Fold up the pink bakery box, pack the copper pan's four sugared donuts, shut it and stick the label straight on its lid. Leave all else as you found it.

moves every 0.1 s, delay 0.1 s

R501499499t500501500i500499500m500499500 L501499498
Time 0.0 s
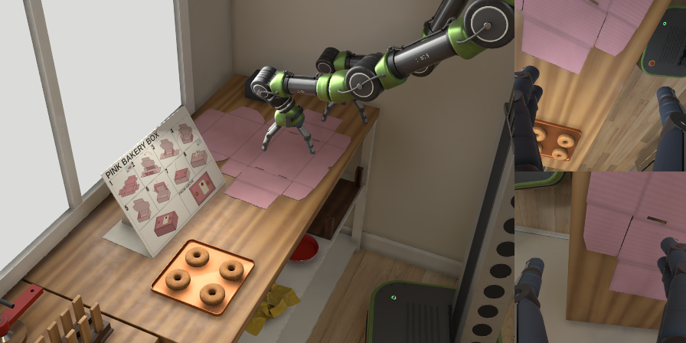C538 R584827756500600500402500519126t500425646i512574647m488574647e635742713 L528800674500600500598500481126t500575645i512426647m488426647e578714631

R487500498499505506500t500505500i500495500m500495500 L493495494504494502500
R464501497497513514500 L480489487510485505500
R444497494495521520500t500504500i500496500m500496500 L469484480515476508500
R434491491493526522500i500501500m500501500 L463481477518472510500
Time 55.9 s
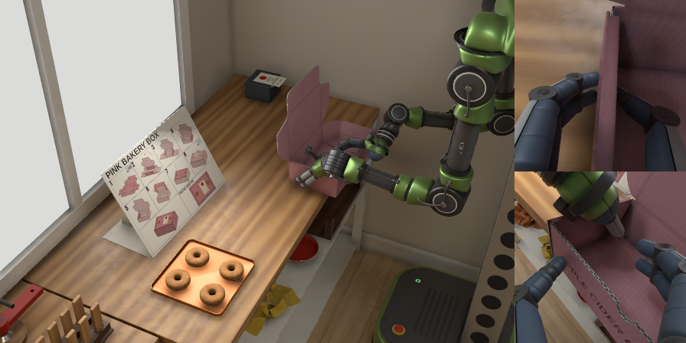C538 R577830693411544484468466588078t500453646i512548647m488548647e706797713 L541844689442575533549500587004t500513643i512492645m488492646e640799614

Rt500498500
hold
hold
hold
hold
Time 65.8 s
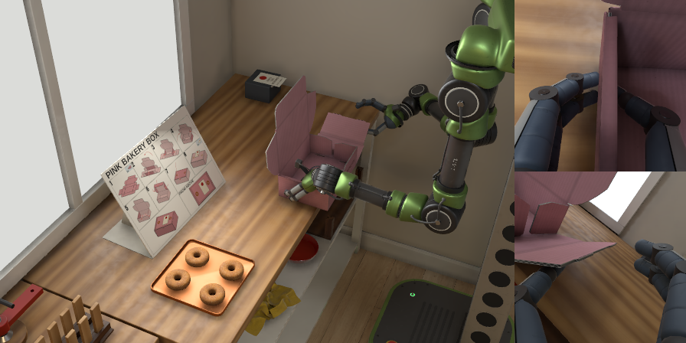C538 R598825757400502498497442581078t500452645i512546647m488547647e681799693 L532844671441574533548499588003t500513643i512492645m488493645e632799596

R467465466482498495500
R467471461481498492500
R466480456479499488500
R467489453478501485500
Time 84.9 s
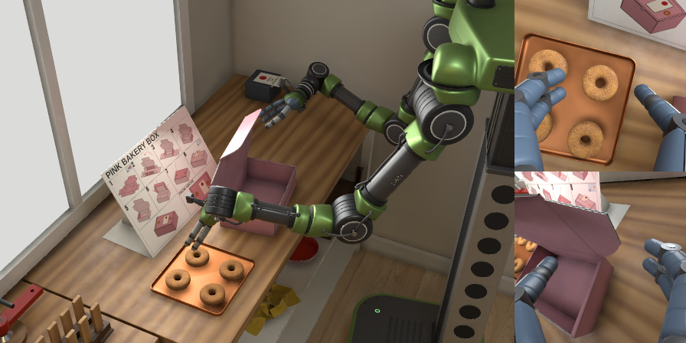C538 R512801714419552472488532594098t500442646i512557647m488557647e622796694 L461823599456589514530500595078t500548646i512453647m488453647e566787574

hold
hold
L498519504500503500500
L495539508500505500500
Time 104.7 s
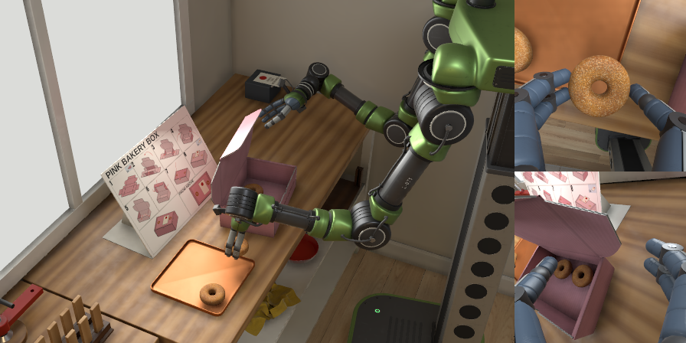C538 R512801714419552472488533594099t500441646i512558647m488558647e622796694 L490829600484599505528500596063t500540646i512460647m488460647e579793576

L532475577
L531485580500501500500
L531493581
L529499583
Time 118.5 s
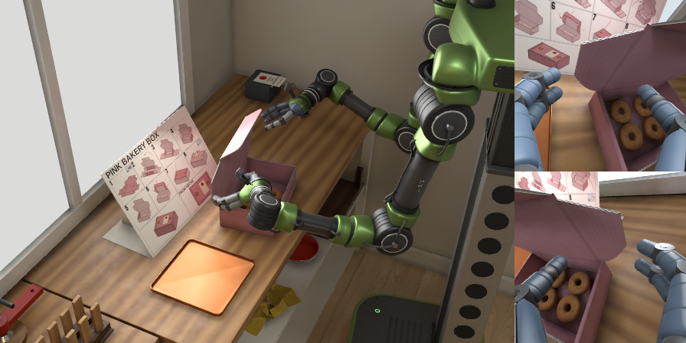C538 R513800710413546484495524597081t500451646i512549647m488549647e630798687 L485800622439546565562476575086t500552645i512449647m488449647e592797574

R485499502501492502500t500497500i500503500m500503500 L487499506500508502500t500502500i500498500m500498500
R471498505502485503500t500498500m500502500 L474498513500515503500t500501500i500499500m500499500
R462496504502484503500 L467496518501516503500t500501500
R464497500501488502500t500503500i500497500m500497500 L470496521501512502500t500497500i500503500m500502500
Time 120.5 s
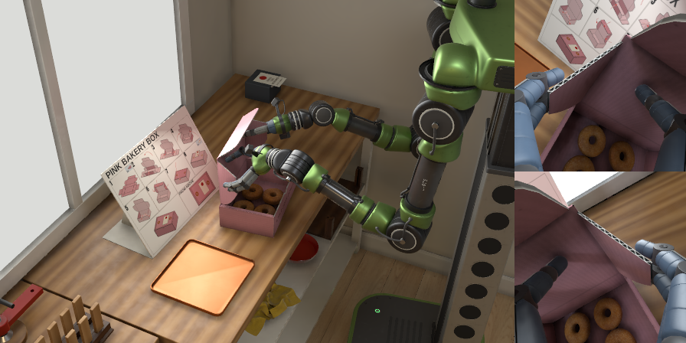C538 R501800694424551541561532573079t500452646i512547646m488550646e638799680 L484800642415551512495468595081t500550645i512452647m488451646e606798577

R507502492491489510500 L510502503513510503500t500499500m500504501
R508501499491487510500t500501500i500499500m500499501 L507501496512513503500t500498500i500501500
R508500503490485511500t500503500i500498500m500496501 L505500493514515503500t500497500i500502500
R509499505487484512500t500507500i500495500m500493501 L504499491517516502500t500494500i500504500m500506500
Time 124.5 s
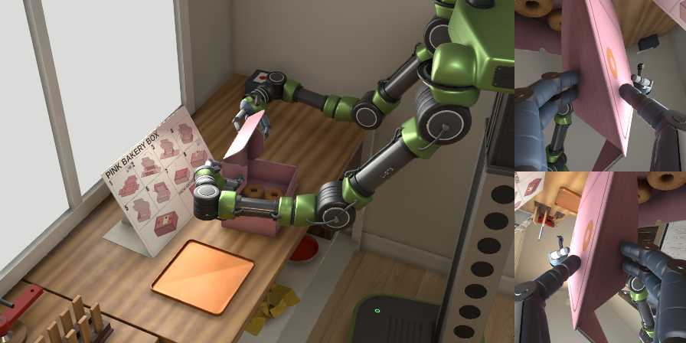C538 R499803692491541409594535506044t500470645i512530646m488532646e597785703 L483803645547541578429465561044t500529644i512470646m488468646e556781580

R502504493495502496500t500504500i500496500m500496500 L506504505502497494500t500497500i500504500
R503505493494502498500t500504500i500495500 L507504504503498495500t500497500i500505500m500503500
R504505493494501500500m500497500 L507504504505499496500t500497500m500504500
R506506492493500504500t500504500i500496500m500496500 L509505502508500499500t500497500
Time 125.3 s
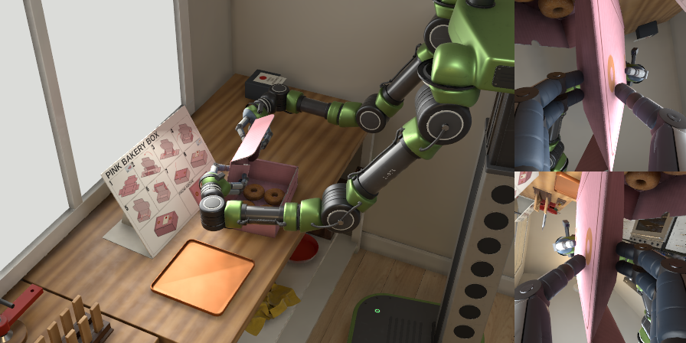C538 R501806688489528405593537500031t500476644i512525646m488524646e600787701 L488806647548528583425463555032t500524645i512475646m488475646e559783580

R516509491500499520500t500507498i500493499m500496499 L518509497511501516500t500494499i500506499m500504499
R519513491504499523500t500507498i500493499m500495499 L520512496510501521500t500494499i500506500m500504500
R520515492507499526500t500508498i500493499m500495499 L521514495509500525500t500493498i500506499m500504499
R519516493508500525500t500508498i500493499m500495499 L519515495508500525500t500493498i500508499m500505499
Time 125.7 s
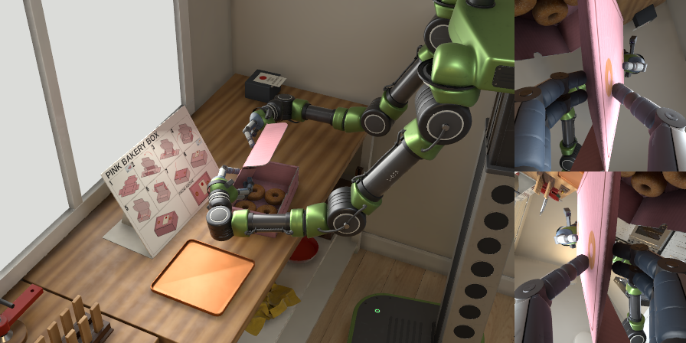C538 R506809685485524404583555501023t500480644i512520645m488520645e604789699 L493809646545524586434445550025t500520644i512478645m488479645e564786579

R516514495507500522500t500508498i500493498m500496499 L515514495507500522500t500492498i500508498m500505499
R510510497505500515500t500508498i500492498m500496499 L509509497505500514500t500492498i500508498m500505499
Rt500508498m500496499 L505505498503500507500t500492498i500508498m500505499
Ri500493498m500496499 Lt500493498i500508498m500505499
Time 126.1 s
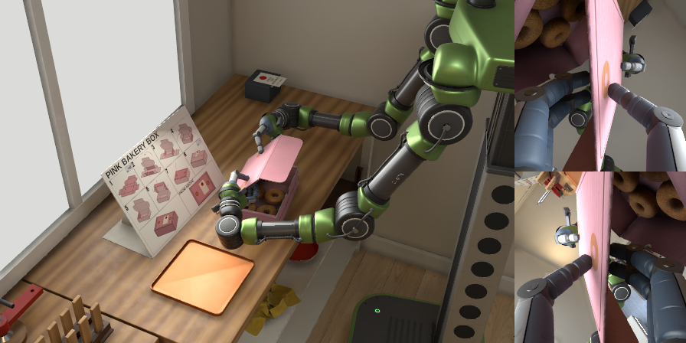C538 R511814684479527406568573506015t500484643i512516645m488515644e609792697 L498814645538527588450426545016t500516643i512482645m488484644e568788578

Rt500507499 Lt500493498i500508498m500505499
Ri500494499m500497500
Rt500507498i500494499m500497500 Lt500493498m500503499
Rt500507498i500493499m500496500 Li500505499m500503500
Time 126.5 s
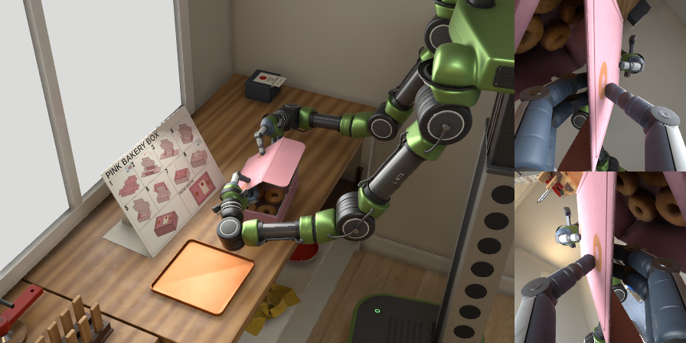C538 R511814684478528406565575507008t500487643i512513645m488512644e609792697 L498814645538527589451425544008t500512643i512487644m488488644e569789578

Rm500495499 Li500505499
R502500501502501501500t500505498i500495498m500497499 Li500506498m500503499
R505500504510502503500t500502499i500499499m500500499 Lt500494498i500507498m500504499
R508500507520504505500t500500499i500500499m500501500
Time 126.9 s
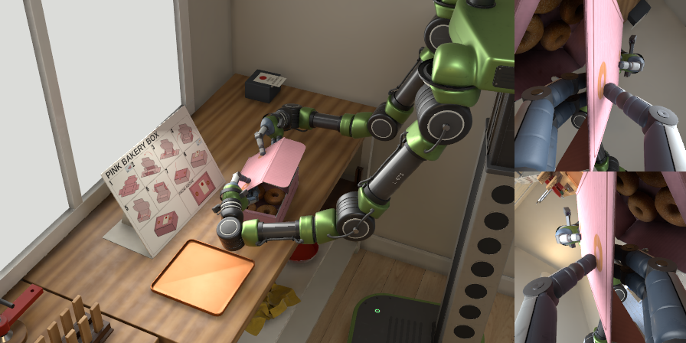C538 R511814684478528407565575507006t500488643i512512645m488510644e609792697 L498814645538527589451425544006t500511643i512488645m488489644e569788578

R511499510527504507500t500499500i500502500m500503500 Lt500497500i500503499m500501500
R512497511531503508500t500502499m500501500 Li500504499
R511496510533499509500t500502499i500501500m500502500 Lt500496499m500502499
R511494510534495509500t500500498i500503499m500505500 Lt500496499
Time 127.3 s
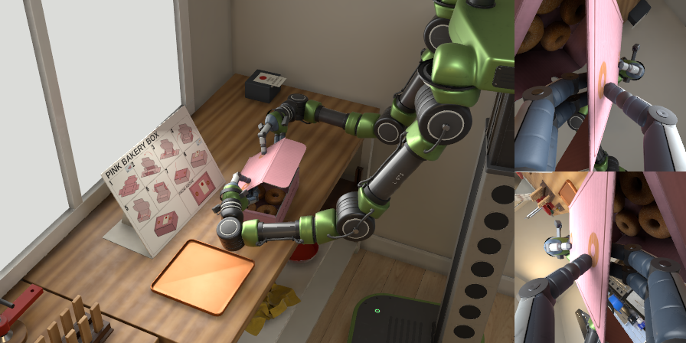C538 R513815686472549417561575524014t500483645i512515646m488512644e615794695 L498814644538527589451425544006t500512644i512488645m488489645e569789578

R511490516532492508500t500488500i500514500m500518502 L501500499500500502500i500505499m500503499
R513485524528492508500t500494500i500507500m500511502 L502501499500500503500
R513475529523493510500t500486501i500513500m500514502 L503502499501500503500t500494498i500506498m500504499
R510466527518494514500t500494501i500505501m500506501 L503503499501500503500t500492497i500507497
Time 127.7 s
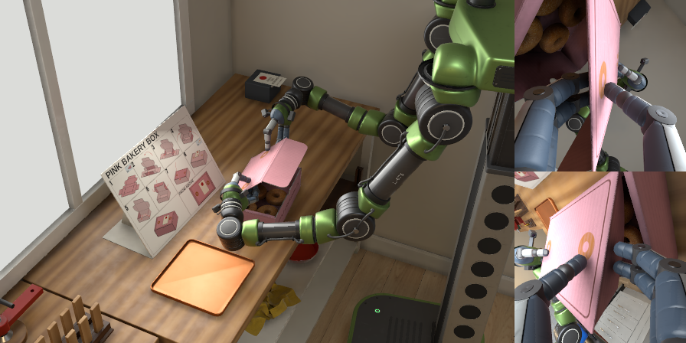C538 R517813692471573438552567554033t500475644i512525646m488524646e617795694 L498814644537527589452424544006t500512644i512488646m488490644e569789578

R504458510519494518500t500488500i500511500m500512500 L503503499501500504500t500491496m500504498
R498455491522493521500t500496500i500504500m500505500 L503503499501500504500i500507497
R494455473525491523500t500489500i500511500m500512500 L503502499t500490496i500508497m500505498
R493457465526490524500t500496500i500504500m500504500 L503502499501500502500t500491497
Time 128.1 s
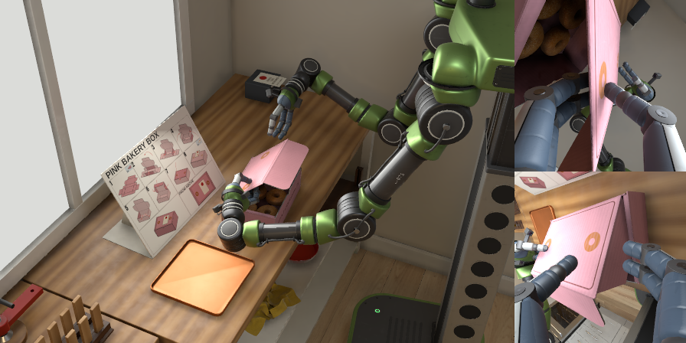C538 R518801697461579453536560571053t500464645i512534646m488534646e617795694 L499815644536528589455422543005t500512644i512488646m488490644e569789578

R494462461527488524500t500489500i500511500m500511500
R498468460527487522500t500497500i500504500m500503500 L502501499500500501500
R505477460528485519500t500492500i500509500m500509500
R512487460529483516500t500497500i500504500m500503500
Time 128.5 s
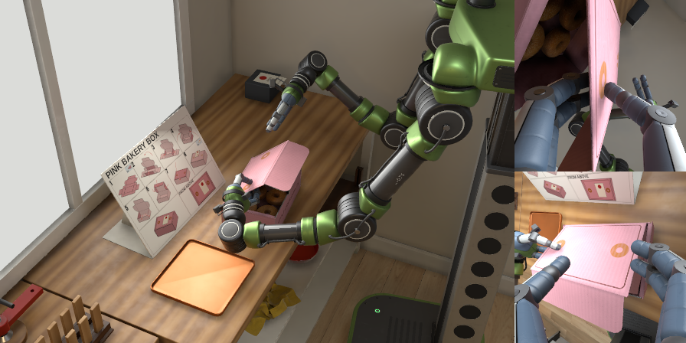C538 R516789686445578472513541590070t500456645i512543647m488543647e618796689 L499815644536528589456420542005t500512644i512489646m488491644e569789578

R518497460529481513500t500494500i500506500m500506500
R522505460530479510500
R525513461529478508500t500496500i500503500m500504500
R525520462528478508500
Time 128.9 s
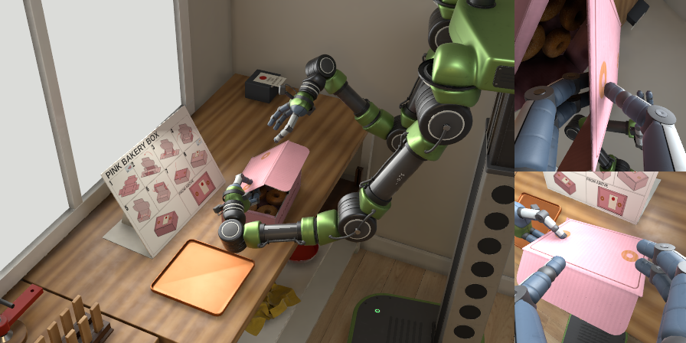C538 R520786673436576486489509599081t500450645i512549647m488548647e621797684 L499815644536528589457420542005t500512644i512489646m488490644e570789578

R524529466524479507500
R519534471519480506500
R507534482512486504500
R495530493507492502500t500501500 L501500500
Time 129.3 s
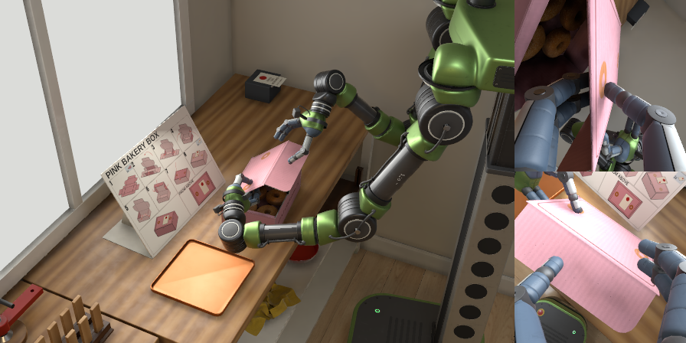C538 R527794662433574492466479592085t500448645i512550647m488550647e630798681 L499815644536528589457420542005t500512644i512489646m488490644e570789578

R488526498508495503500t500505500i500497500m500497500
R487522498511495505500t500509500i500494500m500494500
R488518498512494506500t500514500i500490500m500490500
R489513499511495505500i500491500m500491500
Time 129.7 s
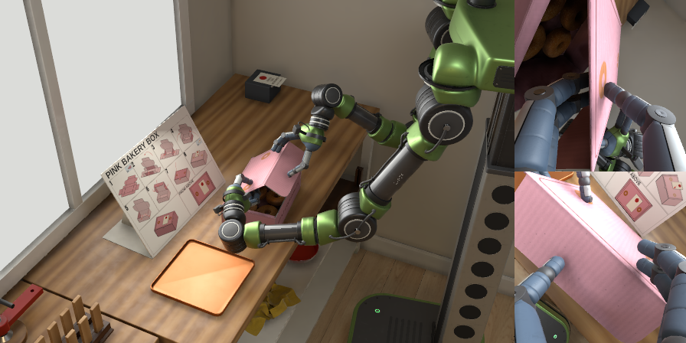C538 R524804660431572494459468586080t500451645i512548647m488548647e632798680 L499815644536528589457420542005t500511644i512489646m488490644e570789578

R490510501509495504500t500514499i500490499m500489499
R490508502507496503500t500507500i500495500m500494500
R490507503505496502500t500508499i500495499m500493499
R491508503505497503500i500497500m500495500 L502500500500500501500t500492497
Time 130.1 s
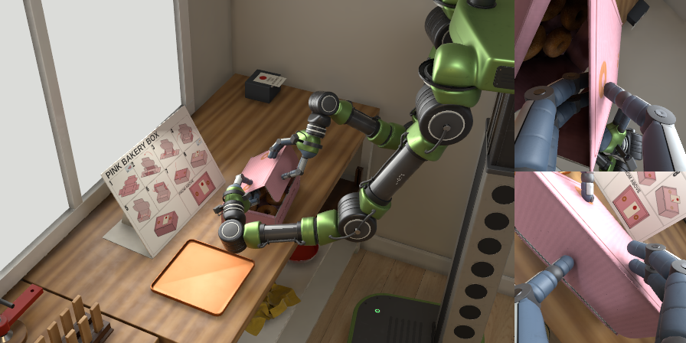C538 R521807659428569497456457579060t500461645i512537646m488539646e631798680 L499816644536528589457420542005t500511644i512489646m488490644e569789578

R497512501505498507500t500504500 L504503499502500506500t500491497i500509497m500506498
R504517499505499512500 L507507498503500511500
R509522498505500516500m500499500 L509510497505501515500
R511523498505501518500t500501500i500501500 L510512497505500517500i500510496m500508497
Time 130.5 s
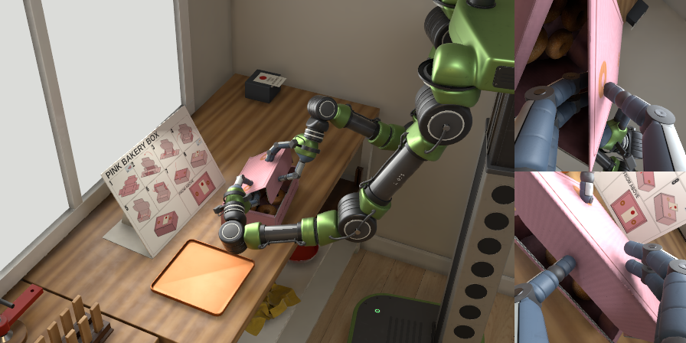C538 R519811660424565498456450575054t500463645i512534646m488536646e634798680 L500817644534528590461418541005t500511644i512488646m488490645e570789578

R510524498505501518500 L509512498505500518500
R509522499505501517500 L509511498504501516500t500493497i500508497m500506498
R506516500504500512500t500500501 L511502499502503510500t500498499i500503499m500502499
Rm500499500 L514494499499505504500t500501500i500499500m500499500
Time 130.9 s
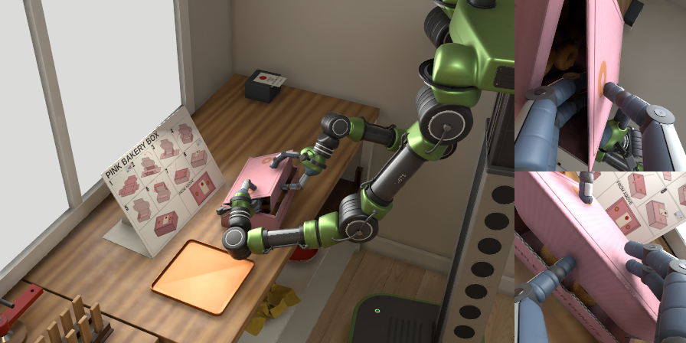C538 R522818659413549502467439572055t500464645i512535646m488537646e648798681 L502820643529529591477410536005t500511645i512488646m488490645e571789578

R502505501i500501500m500498500 L517489499497506500500t500503500i500498499m500498500
L516486497495506499500t500501500i500501499m500501500
L513489489491506503500t500501500i500500499m500500499
L510493480488507507500t500504500i500497499m500497499
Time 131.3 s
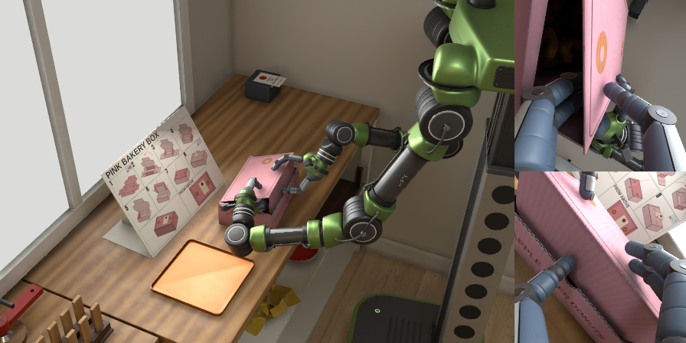C538 R522820659410544502470435570058t500463646i512535646m488540647e652798682 L506819642533533589482410540010t500513644i512485647m488487646e574791578

L505494472489507510500t500514501i500487500m500485500
R501500499498501499500t500501500 L500493468491507510500t500506501i500494500m500491501
R504500495493502493500t500499500i500503501m500498500 L496493465494505508500t500511500i500487499m500484500
R508500489487502486500t500498500i500505501m500501500 L493493464494503505500t500505500i500493499m500489500
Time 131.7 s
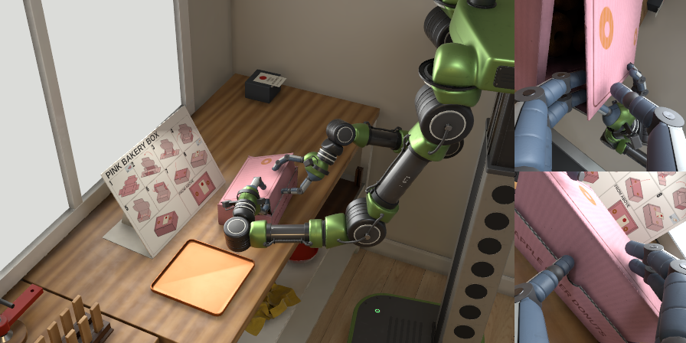C538 R523820659410544502470436570059t500461646i512535646m488540647e652798682 L508817635535546581494414551027t500522645i512476647m488478646e575791576

R509501488483503481500t500492500i500510500m500505500 L490488465488499505500t500511500i500490500m500485500
R508502489481505478500t500495500i500505500m500501500 L488480468480496506500t500506500i500498500m500498500
R506502493482506476500t500493500i500507500m500503500 L488475476474495509500m500502500
R504503496482506475500i500504500 L488474486471495512500t500499500i500503500m500504500
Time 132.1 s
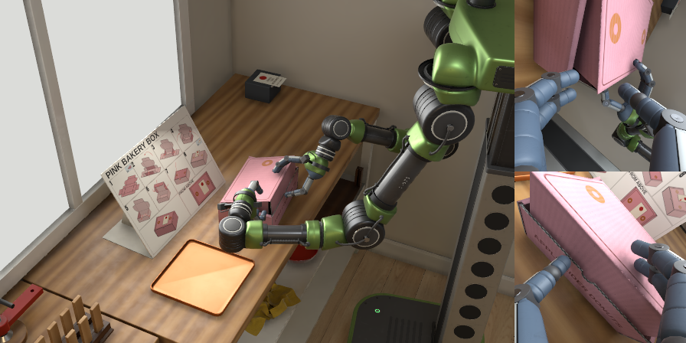C538 R525821655420559496462454580072t500456646i512543647m488547647e647798681 L505813623532558575499421561047t500530645i512468646m488465646e573791573

R502504498483506474500 L488478500470498515500m500504500
R500506500483506474500t500501500i500499500m500499500 L488482512469500517500i500501500m500500501
R498508501485505474500t500505500i500496500m500496500 L488485521469502518500t500494499i500504500m500504500
R498511502486504474500t500510499i500492500m500493500 L489488528469504518500t500497500m500504500
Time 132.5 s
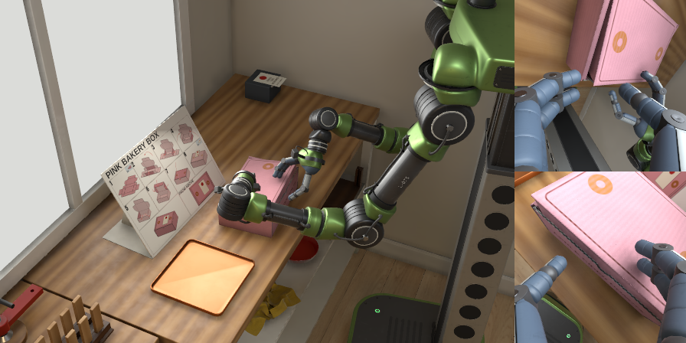C538 R526823654439578488459482589078t500453646i512546647m488550647e636799680 L500807621519583552507446584043t500530645i512471646m488469646e572790575

R498509502491503481500t500512499i500491500m500490500 L492499540470507516500m500505500
R500505502t500499500i500499500m500497500 L496511551470510512500t500498500m500502500
R504493504498501496500i500503500m500497500 L499517552474510509500t500493498i500505499m500505499
R508483507t500497500i500501500m500495500 L500515544479509506500t500499500i500501500m500501500
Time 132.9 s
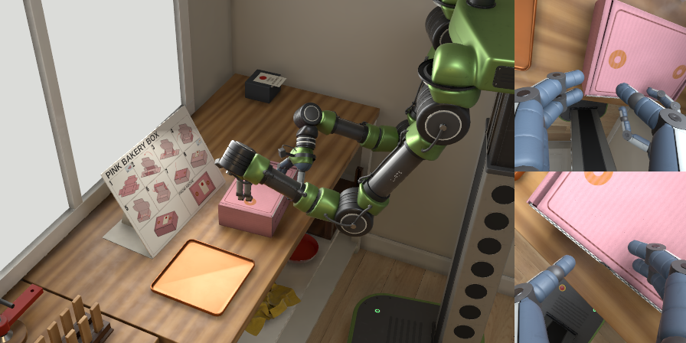C538 R526825654457588480461502592062t500462645i512539647m488544646e627798681 L497807632505598519521480596036t500526645i512474646m488473646e568788584

R511473515500500501500m500494500 L500509528487506504500t500496499i500503499m500504499
R512470524502501502500t500503500i500497500m500496500 L501504514t500504502i500499501m500500501
R511475541505502505500t500503500 Lt500503501
R510483556508503508500t500507500i500495500m500496500
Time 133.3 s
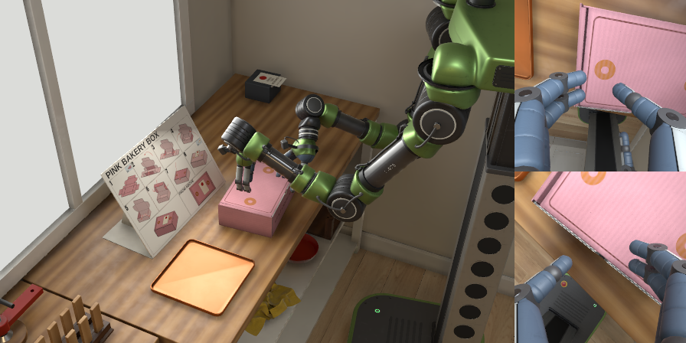C538 R528819658457588480461503592063t500459645i512540647m488539646e627798681 L496811643500600500529500596029t500523644i512477646m488476646e566785593

R508492567510504510500t500502500i500498500m500498500
R507499572512505511500t500505499i500495499m500495499
R505504573512505511500t500499500i500499500m500499500
R504507573513505511500t500501500
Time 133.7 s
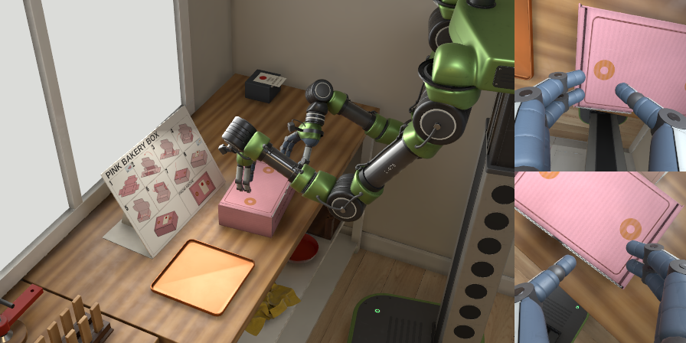C538 R531815678448585490465490593055t500464645i512536647m488537646e632798682 L497811643500600500529500596034t500526645i512475647m488475647e566785594

R503509573513504510500t500499500
R503510574514504510500i500499500
R503510574514503509500t500504500i500496500m500497500
R503509574514502509500t500502500i500497500
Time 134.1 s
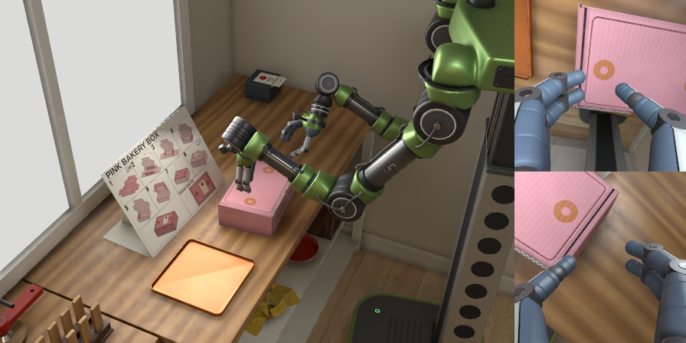C538 R532818703438579504472474592055t500464645i512536647m488536646e635798683 L497811643500600500529500596034t500526645i512475647m488475647e566785593

R503507574514501507500t500504500i500497500m500497500
R504506574514500506500t500501500m500497500
R504505574514498504500t500503500i500497500
R504504574515497503500t500501500m500497500
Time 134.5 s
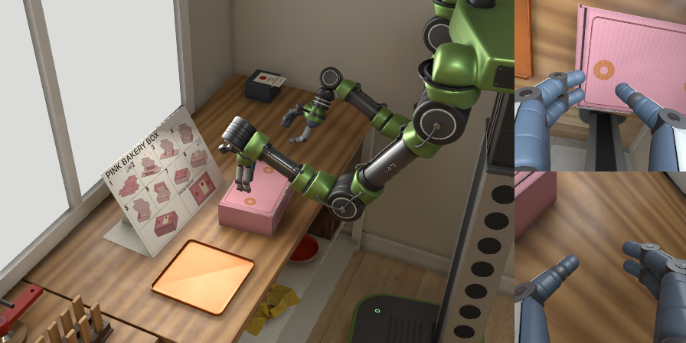C538 R533820727432571516476458587048t500467645i512533647m488533647e633798685 L497811643500600500529500596034t500526645i512475647m488475647e566785593

R504504574515495501500t500503500i500497500
R505504570515495500500t500500501i500499500
R504502551511496499500
Rt500499500
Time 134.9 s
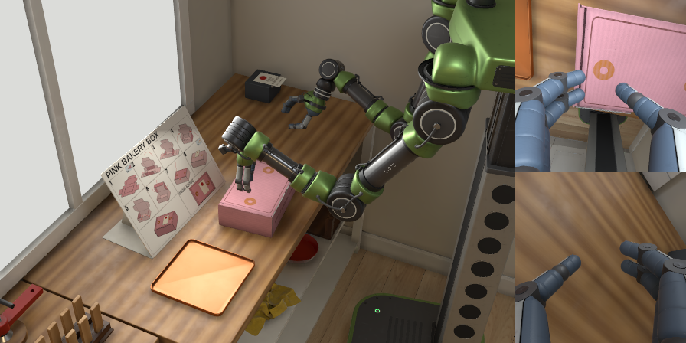C538 R534822752429567523473444578044t500469645i512530647m488531647e627797693 L496811643500600500529500596034t500526645i512475647m488475647e566785593

hold
R501499501
hold
hold
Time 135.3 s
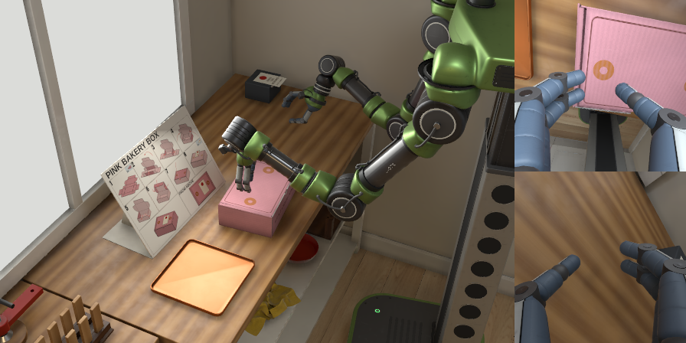C538 R534822759429566525471440575045t500468645i512530647m488531647e626796696 L497811643500600500529500596034t500526645i512475647m488475647e566785593

hold
R502501523505498500500i500499500
R503502547510495499500t500504499i500497499m500497499
R504503566514493499500t500503500i500497500m500497500
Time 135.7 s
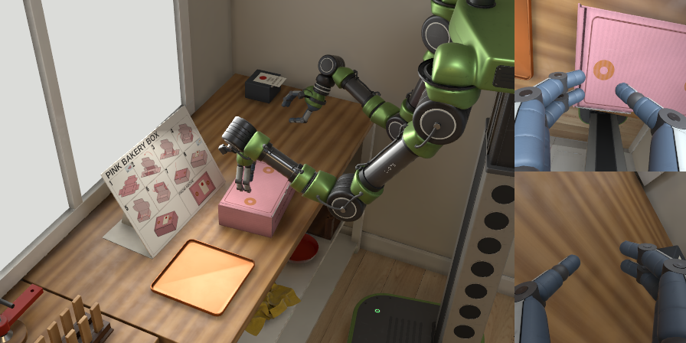C538 R534822762429565526470438573044t500468645i512530647m488530647e625796697 L497811643500600500529500596034t500526645i512475647m488475647e566785593

R504503572516492498500i500497500m500498500
R505503574516492498500t500506499i500495499m500495499
R505502574517492498500t500504500i500496500m500496500
R506502574518491498500t500502500i500498500m500498500
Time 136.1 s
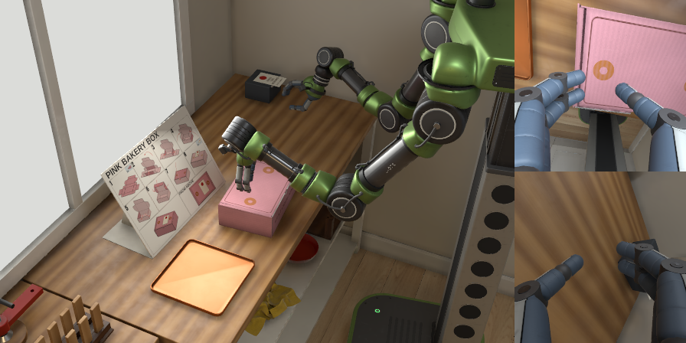C538 R535824786428562531463428558035t500474645i512525646m488526646e620792708 L496811643500600500529500596034t500526645i512475647m488475647e566785593

R506501574518490497500t500505499i500496499m500496500
R506501574518490497500t500499500i500500501m500501500
R506501572518490497500t500503500i500497500m500498500
R505501562516492497500t500501501m500498501
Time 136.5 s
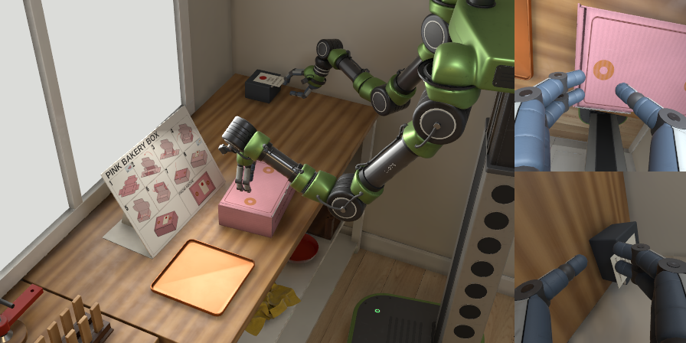C538 R537825811425557534455419538030t500476644i512523646m488524646e615785722 L497811643500600500529500596034t500526645i512475647m488475647e566785593

R504500548513494498500t500502500m500498500
R503499529508496498500t500507498i500494498m500494498
Rt500501500i500499500m500499500
Rt500504499i500497499m500497499
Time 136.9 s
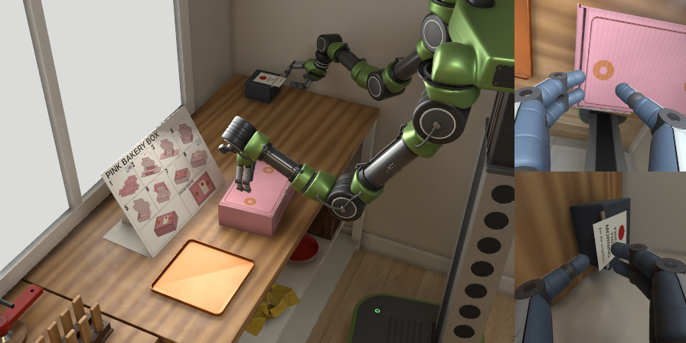C538 R539825826424555536451416524022t500480644i512519646m488520645e613778733 L497811643500600500529500596034t500526645i512475647m488475647e566785593

Rt500497501i500503501m500501501
R500499499t500497501i500502501
hold
hold
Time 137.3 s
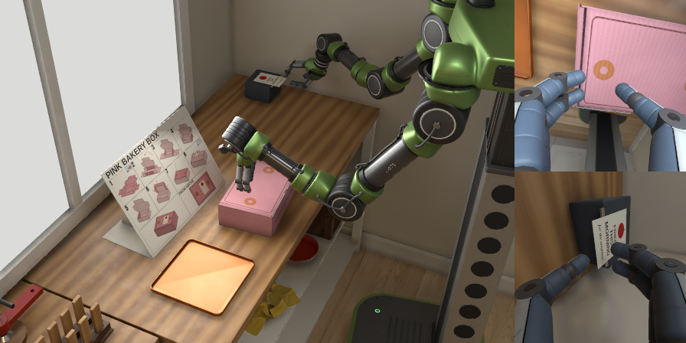C538 R539825827424555536450416523025t500479645i512520646m488521646e612777734 L497811643500600500529500596034t500526645i512475647m488475647e566785593

R492506504t500501500i500499500m500499500
R484513508t500505499i500496499m500497499
R479516510t500501500i500499500m500500501
R480515509t500503499i500497499m500498499
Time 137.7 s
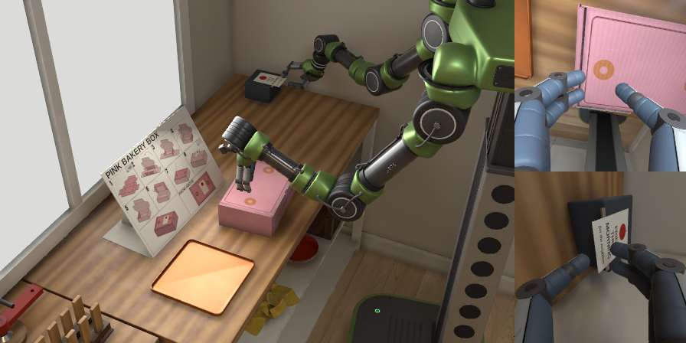C538 R535828829424555536450416523022t500480645i512519646m488520646e611775736 L497811643500600500529500596034t500526645i512475647m488475647e566785593

R486510506t500501501i500498501m500498501
Rt500503501i500496500m500496500
R497501500t500503501i500496501m500496501
Rt500505500i500495500m500495500
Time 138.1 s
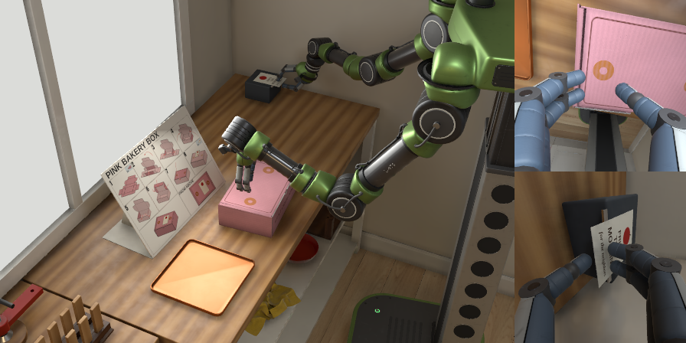C538 R531832831424555536450416524017t500482645i512516647m488517647e606768741 L496811643500600500529500596034t500526645i512475647m488475647e566785593

Rt500505500i500495500m500495500
R500496499t500505500i500494500m500494500
R500490500t500505500i500495500m500495500
R498482500t500505500i500495500m500495500
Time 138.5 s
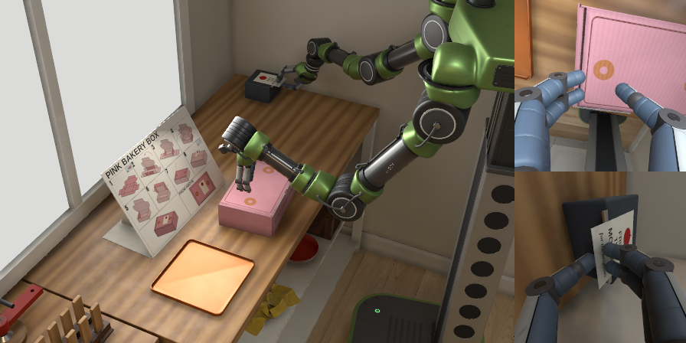C538 R530832831425555536450416524006t500488646i512510647m488512647e606767741 L497811643500600500529500596034t500526645i512475647m488475647e566785593

R496477501t500505500i500494500m500494500
R493475502t500505500m500495500
R491476503t500503499i500498499m500498499
R490476504t500506497i500496497m500497498
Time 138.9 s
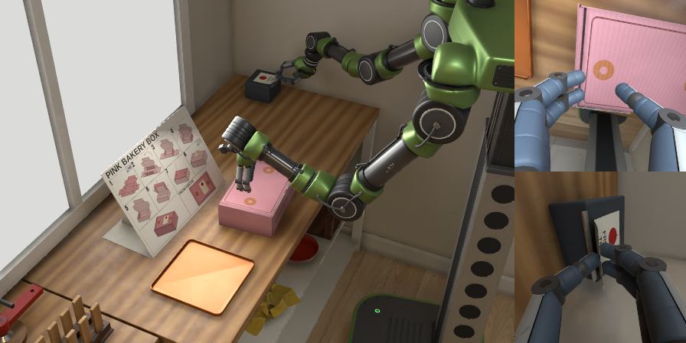C538 R529825832425555536450416524000t500491646i512507648m488507647e605767741 L497811643500600500529500596034t500526645i512475647m488475647e566785593

R491476503t500508495i500493496m500494496
R492474503
R495465502t500508496i500492497m500493497
R498457499
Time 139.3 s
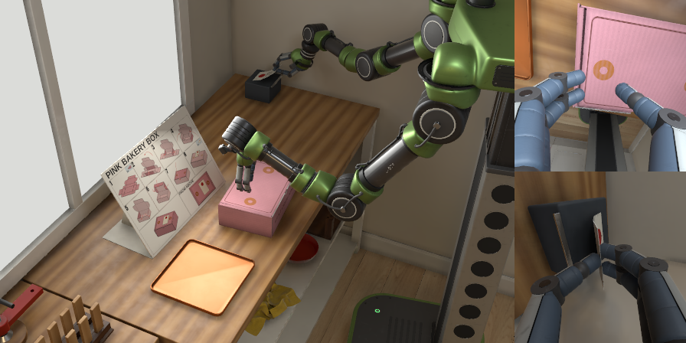C538 R525817834425555536450416523000t500493645i512506646m488507646e603764743 L497811643500600500529500596034t500526645i512475647m488475647e566785593

R499452485500500501500m500494498
R498454468
R496464450500499502500
R495474439
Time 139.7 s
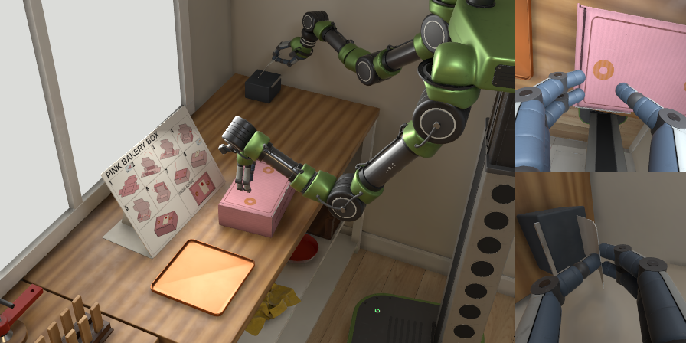C538 R525803828424555536451416524000t500493645i512506646m488507646e604767740 L497811643500600500529500596034t500526645i512475647m488475647e566785593

R494484432501499502500
R494490429
R494494428500499502500
R494496428500499502500
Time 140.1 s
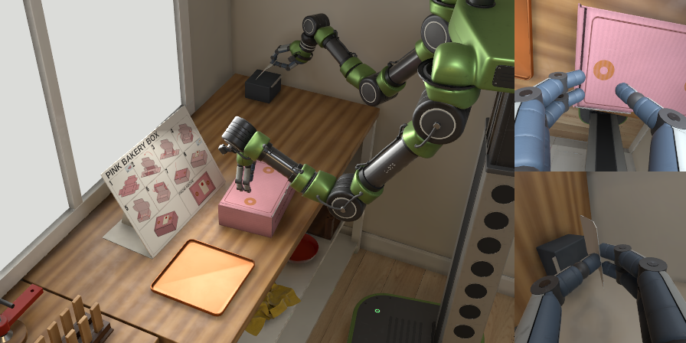C538 R522798807423553536452415523000t500493645i512506646m488507646e606779727 L497811643500600500529500596034t500526645i512475647m488475647e566785593

R494498428500498502500
R494499428
R494500428500498502500
R494500428
